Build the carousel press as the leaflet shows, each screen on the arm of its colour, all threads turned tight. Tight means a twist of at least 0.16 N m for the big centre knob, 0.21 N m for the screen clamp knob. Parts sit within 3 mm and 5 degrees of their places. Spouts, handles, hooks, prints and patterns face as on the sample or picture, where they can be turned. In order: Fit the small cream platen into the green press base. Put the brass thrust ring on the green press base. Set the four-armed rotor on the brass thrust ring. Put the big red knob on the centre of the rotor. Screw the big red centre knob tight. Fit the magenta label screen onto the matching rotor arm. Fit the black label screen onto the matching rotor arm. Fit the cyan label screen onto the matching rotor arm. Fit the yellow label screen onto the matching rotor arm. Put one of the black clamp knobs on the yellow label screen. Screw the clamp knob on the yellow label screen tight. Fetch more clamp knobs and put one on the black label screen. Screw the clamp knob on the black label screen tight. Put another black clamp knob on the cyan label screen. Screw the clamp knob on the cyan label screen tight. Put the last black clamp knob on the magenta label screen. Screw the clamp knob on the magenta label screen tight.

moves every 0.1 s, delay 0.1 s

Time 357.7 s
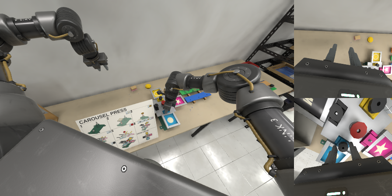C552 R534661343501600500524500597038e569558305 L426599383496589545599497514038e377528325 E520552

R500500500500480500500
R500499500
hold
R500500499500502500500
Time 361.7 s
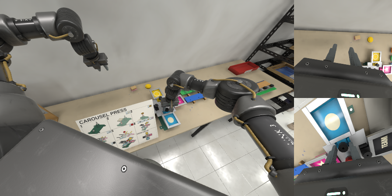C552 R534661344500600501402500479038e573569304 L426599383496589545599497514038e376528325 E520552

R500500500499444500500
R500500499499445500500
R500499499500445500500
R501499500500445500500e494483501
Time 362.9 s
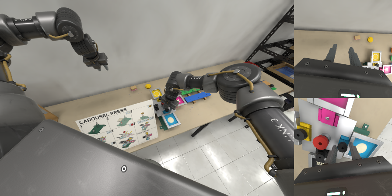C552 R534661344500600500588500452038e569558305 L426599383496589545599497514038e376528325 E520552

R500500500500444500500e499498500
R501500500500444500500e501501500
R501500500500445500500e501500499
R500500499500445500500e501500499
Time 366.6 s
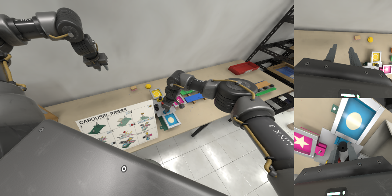C552 R534661344500600500432500427027e573570303 L426599383496589545599497514038e377528324 E520552

R501500497500554500500e500500501
R501500497499553500500e498499501
R501500497499546500500
R501500497500534500500
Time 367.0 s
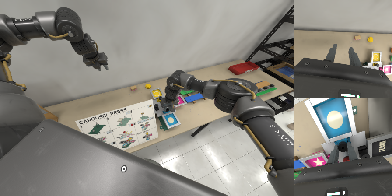C552 R534661344500600501400500493027e573570303 L426599383496589545599497514038e377528324 E520552

R501500497500519500500
R501500497499507500500
hold
hold
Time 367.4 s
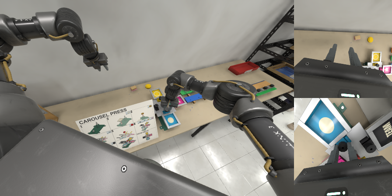C552 R534661344500600501401500517027e573572303 L426599383496589545599497514038e377528324 E520552

hold
R501500498500488500511
R500499498500474500500
R500499498499459500500e496488503
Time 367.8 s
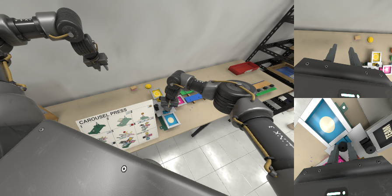C552 R534661344500600501400500507027e573571303 L426599383496589545599497514038e377528324 E520552

R500499498499449500500
R500499500500444500500
R500500500500443500500
R500500500500443500500e495485503
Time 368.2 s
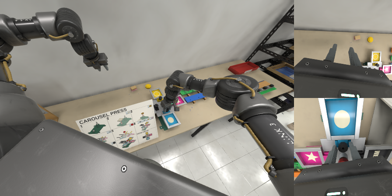C552 R534661344500600500425500434038e572566304 L426599383496589545599497514038e376528325 E520552

R500500500500443500500
R500500500500444500500
R500499499500445500500e494484501
R500499499500443500500e495488501
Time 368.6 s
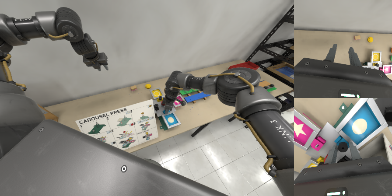C552 R534661344500600500485500401038e570561305 L426599383496589545599497514038e376528325 E520552

R500500499500444500500e498495500
R500500500500444500500e499499500
R500500500500444500500e500499499
R500500500500444500500e501500500 Le501498500
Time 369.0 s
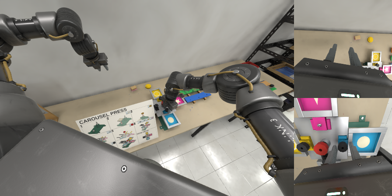C552 R534661344500600500560500420038e569558305 L426599383496589545599497514038e376528325 E520552

R500500499500444500500e501502500
R500499500500444500500e500499499
R500501499500444500500e499499500
R500500500500444500500e501501499
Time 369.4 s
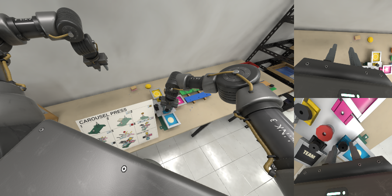C552 R533661344500600500600500496038e568558306 L426599383496589545599497514038e377528325 E520552

R500500500500444500500e502502499
R501500500500444500500e500498500
R501499500500444500500e500497500
R500499500500444500500e500499500
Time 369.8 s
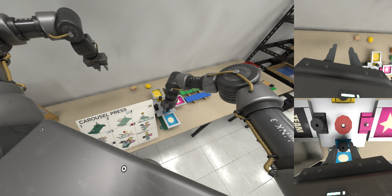C552 R534661344500600500573500568038e569557305 L426599383496589545599497514038e377528324 E520552

R500500499500446500500e501502501
R500500499500453500500e501502501
R500500500500465500462
R500500500499480500500
